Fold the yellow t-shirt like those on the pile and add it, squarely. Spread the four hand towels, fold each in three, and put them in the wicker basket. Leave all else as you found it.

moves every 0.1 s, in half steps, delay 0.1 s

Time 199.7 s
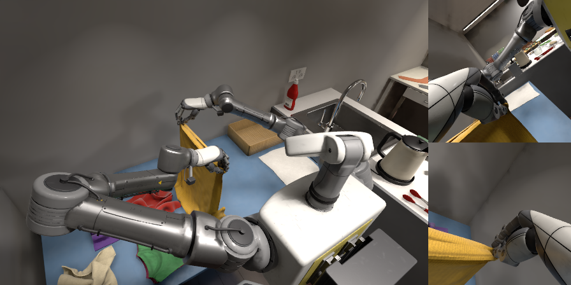C541 R477681487456590497411456493000t518548633i526561636m507557634r489554631e604678473 L522681415538590522423544453000t518453634i525439636m506441635r489445631e429619333

R547542527501502494500t501518492 L551544526497500507500t502480491
R544542525501502494500t501518492 L548544525497500505500t502480491
R542544524499504494500t501517492 L544544523497500505500t502480491
R540544522499504496500t501517492 L542544524499498506500t502480491
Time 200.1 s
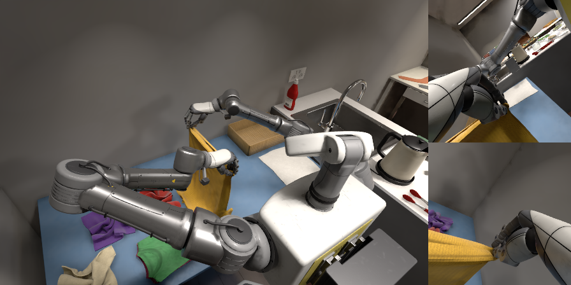C541 R487691493459591498409459495000t518548633i526561636m507557634r489554631e612682473 L531691420534592520422540452000t518453634i525439636m506441635r489445631e431626350

R540544522501504496500t501518492 L542544524499498506500t502480491
R540544520501506494500t501518492 L544544523497500507500t502480491
R533536517501506494500t501518492 L537536518497500505500t502480491
R520518509t501517492 L520518509t502480491
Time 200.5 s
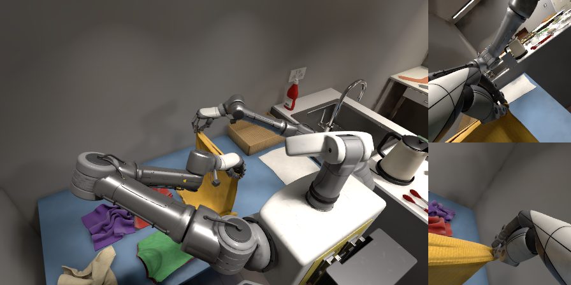C541 R494699497462593499407462498000t518548633i526561636m507557634r489554631e617685473 L539699425531593519420536451000t518453634i525439636m506441635r489445631e434632361

Rt501517492 Lt502480491
Rt501518492 Lt502480491
Rt501518492 Lt502480491
R504504499t501518492 L506504499500500502500t502480491
